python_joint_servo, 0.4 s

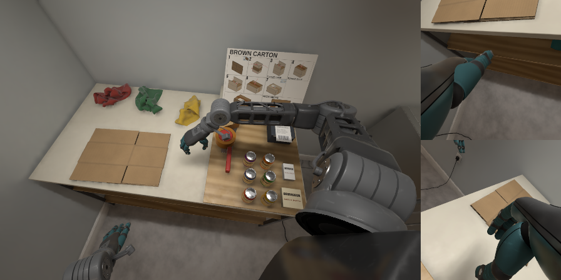R joints -5 65 -11 118 75 -54 -23, 436 -306 964, -1 0 -100, 67 74 -1, 54, tips 15 13 124, 21 81 125, 4 82 125, -12 82 122. L joints 10 22 -32 115 19 -95 22, 417 122 906, -33 9 -94, -91 26 34, 28, tips 55 -104 74, 26 -141 100, 5 -153 102, -17 -145 97. Torso joints 453. Base. Head -56 59. Camera 198 -57 1602, 29 -43 -86, -83 -55 0
right.servo_j([-0.081, 1.142, -0.189, 2.051, 1.313, -0.943, -0.404])
right.gripper.move(0.054)
right.move_thumb(0.015, 0.013, 0.124)
right.move_index(0.021, 0.081, 0.125)
right.move_middle(0.004, 0.082, 0.125)
right.move_ring(-0.012, 0.082, 0.122)
left.servo_j([0.178, 0.379, -0.553, 2.006, 0.328, -1.650, 0.392])
left.gripper.move(0.028)
left.move_thumb(0.055, -0.104, 0.074)
left.move_index(0.026, -0.141, 0.100)
left.move_middle(0.005, -0.153, 0.102)
left.move_ring(-0.017, -0.145, 0.097)
torso.move(0.453)
base.move(0.000, 0.000, 0.000)
head.move(-0.986, 1.027)

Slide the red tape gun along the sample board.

right.servo_j([-0.085, 1.144, -0.190, 2.057, 1.301, -0.940, -0.398])
right.move_thumb(0.015, 0.012, 0.124)
right.move_ring(-0.012, 0.083, 0.122)
left.servo_j([0.174, 0.381, -0.552, 2.010, 0.328, -1.648, 0.393])
left.move_thumb(0.055, -0.104, 0.075)
left.move_index(0.026, -0.144, 0.096)
base.move(0.019, 0.009, -0.218)
